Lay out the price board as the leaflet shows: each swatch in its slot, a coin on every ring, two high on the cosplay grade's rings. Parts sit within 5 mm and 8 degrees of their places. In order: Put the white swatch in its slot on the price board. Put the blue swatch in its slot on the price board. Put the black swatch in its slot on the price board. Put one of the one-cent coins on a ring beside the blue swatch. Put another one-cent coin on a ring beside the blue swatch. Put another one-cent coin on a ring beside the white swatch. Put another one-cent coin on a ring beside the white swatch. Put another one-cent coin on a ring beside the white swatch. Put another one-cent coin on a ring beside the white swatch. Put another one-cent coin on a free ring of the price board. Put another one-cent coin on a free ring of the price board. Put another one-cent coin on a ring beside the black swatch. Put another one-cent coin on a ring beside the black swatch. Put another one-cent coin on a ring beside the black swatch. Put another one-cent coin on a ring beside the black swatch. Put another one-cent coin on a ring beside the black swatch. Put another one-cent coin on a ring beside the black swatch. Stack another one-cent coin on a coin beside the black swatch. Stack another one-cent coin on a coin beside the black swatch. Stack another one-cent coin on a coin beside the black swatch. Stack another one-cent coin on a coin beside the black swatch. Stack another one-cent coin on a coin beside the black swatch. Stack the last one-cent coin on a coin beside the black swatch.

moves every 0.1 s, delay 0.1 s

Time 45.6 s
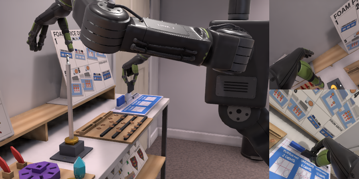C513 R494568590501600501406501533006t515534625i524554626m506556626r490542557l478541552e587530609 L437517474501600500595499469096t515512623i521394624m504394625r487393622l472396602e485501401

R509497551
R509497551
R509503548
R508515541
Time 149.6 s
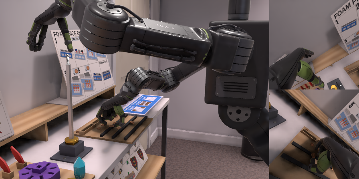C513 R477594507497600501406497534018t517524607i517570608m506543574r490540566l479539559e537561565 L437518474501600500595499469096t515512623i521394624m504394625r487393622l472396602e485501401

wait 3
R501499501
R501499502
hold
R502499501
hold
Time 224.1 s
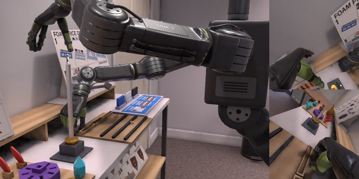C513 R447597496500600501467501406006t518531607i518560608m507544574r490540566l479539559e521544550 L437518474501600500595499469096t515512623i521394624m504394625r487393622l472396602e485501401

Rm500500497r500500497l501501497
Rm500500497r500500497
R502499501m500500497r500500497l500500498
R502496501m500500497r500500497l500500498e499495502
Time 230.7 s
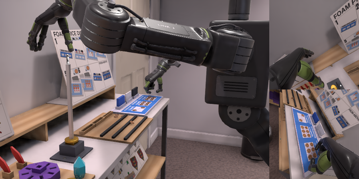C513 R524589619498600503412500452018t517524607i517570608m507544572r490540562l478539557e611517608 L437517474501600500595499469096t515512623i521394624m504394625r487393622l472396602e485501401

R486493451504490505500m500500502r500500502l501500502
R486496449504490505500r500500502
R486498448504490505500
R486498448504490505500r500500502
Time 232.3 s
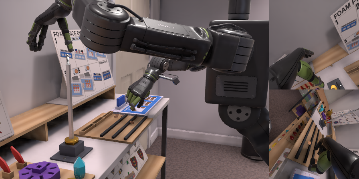C513 R499586532463591517457499410018t517524607i517570607m506543574r490540566l479539559e577544604 L437518474501600500595499469096t515512623i521394624m504394625r487393622l472396602e485501401

R492511468503492504500
R497514484502495503500
R500513495
R501509498500499501500
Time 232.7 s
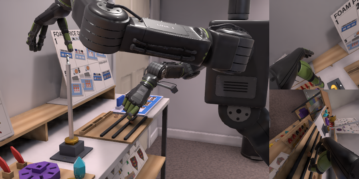C513 R495591520457589517466501406018t517524607i517570608m506543574r490540566l479539559e566552596 L437518474501600500595499469096t515512623i521394624m504394625r487393622l472396602e485501401

R501504500
hold
hold
hold
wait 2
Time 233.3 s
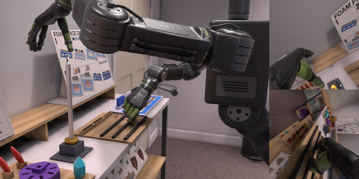C513 R495593520456588516467501406018t517524607i517570607m506543574r490540566l479539559e567553596 L437517474501600500595499469096t515512623i521394624m504394625r487393622l472396602e485501401

hold
hold
hold
R501500501
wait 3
R501503500
R501507500500500501500
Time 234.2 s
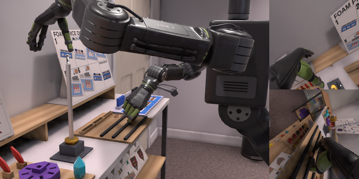C513 R495593521456588516467501406018t517524607i517570607m506543574r490540566l479539559e567553596 L437517474501600500595499469096t515512623i521394624m504394625r487393622l472396602e485501401

hold
hold
R501499500
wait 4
R500500500t500505500i500495500
R500501500500500501500
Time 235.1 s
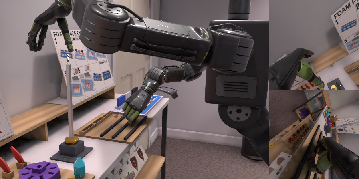C513 R495595521456588516467501406018t517524607i517570607m506543574r490540566l479539559e568554596 L437517474501600500595499469096t515512623i521394624m504394625r487393622l472396602e485501401

R500501499
Ri500495500
Rt500501500
Rt500502500i500495500
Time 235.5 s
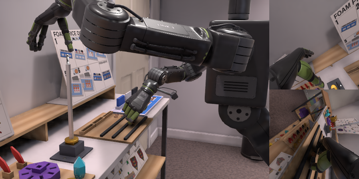C513 R495596521455588516467500406010t517529607i518565608m507543574r490540566l479539559e568555596 L437517474501600500595499469096t515512623i521394624m504394625r487393622l472396602e485501401

Rt500503500i500495500
Rt500504500i500495500
Rt500499499i500499499
Rt501502498i501498498m500500498r500501498l500500499
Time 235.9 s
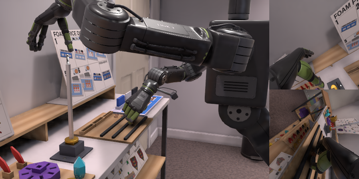C513 R495596521455588516467500406006t517531607i518560608m507543574r490540566l479539559e568555596 L437517474501600500595499469096t515512623i521394624m504394625r487393622l472396602e485501401

Rt501503498i501497498m500500497r500500497l500500497
Rm500500497l501500497
R501500500i500496499m500500497r500500497
Rm500500497r500500497l501501498
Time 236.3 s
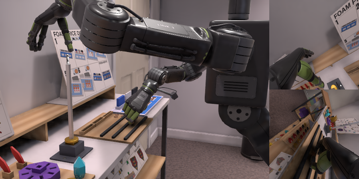C513 R495596521455588516467500406005t518531606i519560608m507544572r490540564l479539557e568554596 L437517474501600500595499469096t515512623i521394624m504394625r487393622l472396602e485501401

Rm500500497l500500498
R501499500m500500497r500500497l500500498
R501496500m500500497l500500498
R500492500
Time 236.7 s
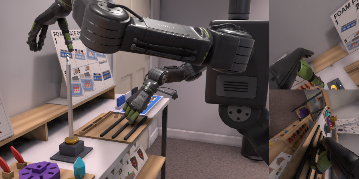C513 R495596521455588516467500406005t518532607i518560608m507544568r490540561l479539555e569554596 L437517474501600500595499469096t515512623i521394624m504394625r487393622l472396602e485501401

R500487500m500501498r500501498l500501499
R501485499
R501490500
R501496500m500500499r500501499l500501499
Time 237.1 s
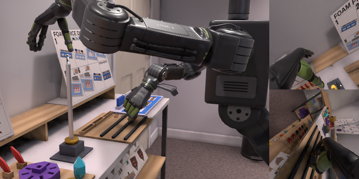C513 R495591521455588516467500406005t518532606i518560608m507544565r490540558l479540553e567553596 L437518474501600500595499469096t515512623i521394624m504394625r487393622l472396602e485501401

hold
hold
hold
R501493503499501500500
R503488510498503499500
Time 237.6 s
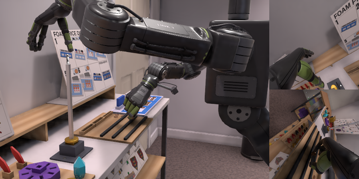C513 R495590521455588516467500406005t518532606i518560608m507544564r490541558l478541552e567552597 L437517474501600500595499469096t515512623i521394624m504394625r487393622l472396602e485501401

R507489528497507497500
R511494544496510495500
R513497552495511494500
R512498553495512494500
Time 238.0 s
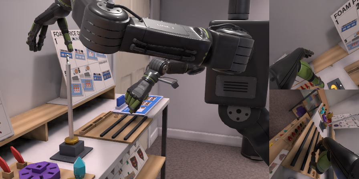C513 R498587532460590517458498409005t518532606i518560608m507544564r490541558l478541552e576546602 L437518474501600500595499469096t515512623i521394624m504394625r487393622l472396602e485501401

R512499553495512494500
R512500553495512494500
R512500553495512494500
R512499553495511494500
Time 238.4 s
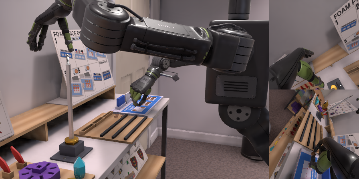C513 R503587555472595515442496419005t518532606i518560608m507544564r490541558l478541552e592534608 L437517474501600500595499469096t515512623i521394624m504394625r487393622l472396602e485501401

R513499553495511494500t499501499r499501500
R513499553495512494500t499500499i501497498m500500501r499501501l500500501
R512499553496512494500m500500502r500500502l501499502
R512499553496512494500t499500499m500500503
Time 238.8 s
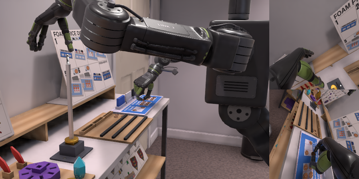C513 R508587579483598512429496430005t518532607i518560608m507544565r490542558l478541552e603525609 L437517474501600500595499469096t515512623i521394624m504394625r487393622l472396602e485501401

R512499552495512494500
R512500552495512494500
R512503552495511494500
R512506548496511494500
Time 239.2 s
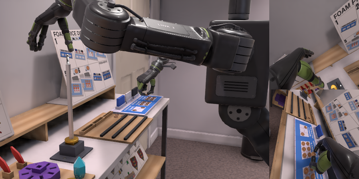C513 R513587602493600506417498444006t517531606i519560607m507544567r490541560l479540554e607521609 L437517474501600500595499469096t515512623i521394624m504394625r487393622l472396602e485501401

R508511532497509496500
R504515515498506497500
R502513504
R501508501
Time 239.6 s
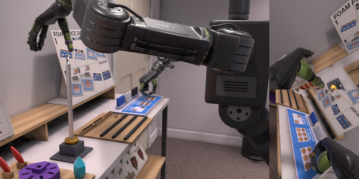C513 R517592617500600501410501456006t517531606i519560607m507544567r490541560l479540554e605523609 L437517474500600500595499469096t515512623i521394624m504394625r487393622l472396602e485501401

R500503499
hold
R501499499
hold
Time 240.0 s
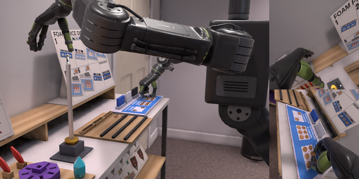C513 R517595617501600501410501456006t517531606i519560607m507544567r490541560l479540554e605524609 L437517474501600500595499469096t515512623i521394624m504394625r487393622l472396602e485501401

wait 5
R500498498
hold
R500498498
hold
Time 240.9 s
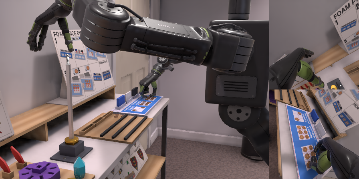C513 R517595617501600501410501456006t517531606i519560607m507544567r490541560l479540554e605524609 L437517474501600500595499469096t515512623i521394624m504394625r487393622l472396602e485501401

hold
R501499498500501500500i500498500r500500501l500500501
R501500497i500499500r500500501l500500501
Rt500499500i500501500r500500499l500500499
Rt500496501i500503499r500500499l500500499
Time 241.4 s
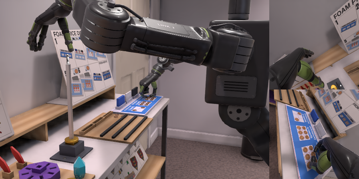C513 R517595617501600501410501457006t517531606i518560608m507544567r490541560l479540555e605524609 L437517474501600500595499469096t515512623i521394624m504394625r487393622l472396602e485501401

R500495499t500494501i500506500
R500490498499499500500t500494500i499509500m500499503r500500502l500500502
R499484496499497499500m500499505r500499505l500500503
R497480491498494498500i499504500m500499505l500500503
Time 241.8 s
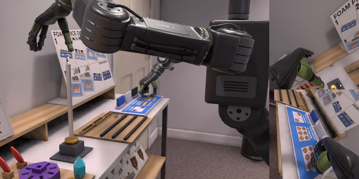C513 R517593616501600500410501456014t517525607i518565607m507544568r490541560l478540554e605524609 L437517474501600500595499469096t515512623i521394624m504394625r487393622l472396602e485501401

R492482475497491497500r500499504
R487487459496489496500m500500502l500500502e484506502
R484493451496487495500e477508502
R483497450495487495500e473512501
